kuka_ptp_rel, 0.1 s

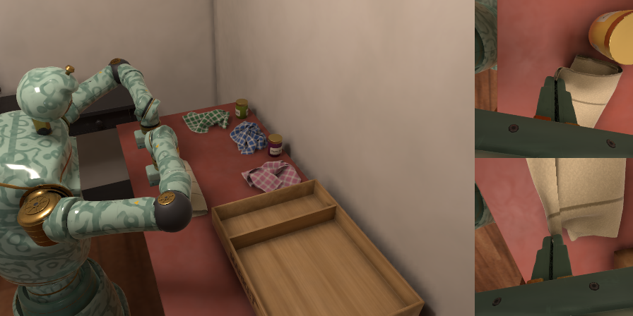R joints 116 31 -92 120 -115 109 -37, 428 -94 78, 1 -1 -100, 100 0 1, 2. L joints 120 35 -96 122 134 -104 28, 426 112 78, 0 0 -100, 100 -1 0, 2. Torso joints 197. Base. Camera 308 -1020 906, 28 75 -60, 93 -36 -1

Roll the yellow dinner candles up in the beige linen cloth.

R: PTP_REL {A1 -0.70, A2 0.12, A3 -0.41, A4 0.55, A5 -0.66, A6 -0.57, A7 0.69}
R: GRIP(2.7)
L: PTP_REL {A1 -0.68, A2 -0.08, A3 -0.32, A4 0.43, A5 -1.12, A6 0.49, A7 0.30}
L: GRIP(2.9)
